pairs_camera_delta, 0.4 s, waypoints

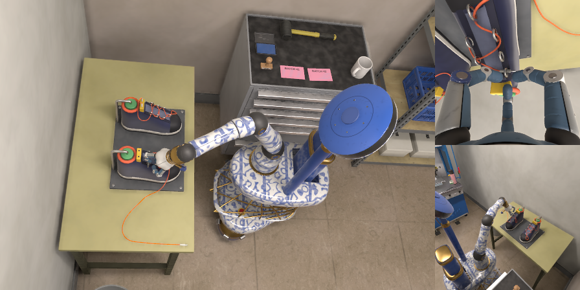R -282 78 1913, -63 19 75, -59 50 -63, 19, tips 0 -18 133, 15 8 133, -15 9 133. Base. Camera 1962, 17 -43 -89

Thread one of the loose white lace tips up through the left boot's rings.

position x=-1 y=+6 z=+1 rotation rx=+24.5 ry=-8.4 rz=-26.8 grip=+1 thumb thumb_x=+0 thumb_y=+0 thumb_z=+0 index index_x=-1 index_y=-1 index_z=-1 middle middle_x=+0 middle_y=+0 middle_z=+0 | base forward=+0 left=+0 turn_left=+0.0
